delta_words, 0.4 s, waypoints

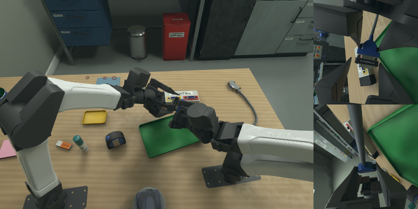R 113 549 410, -41 38 83, -31 80 -52, 53. L 68 540 430, 72 57 39, -33 78 -53, 75. Camera 639, 0 79 62, 100 0 0

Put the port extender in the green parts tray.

R close 10 L left 18 up 7 tipaway 0
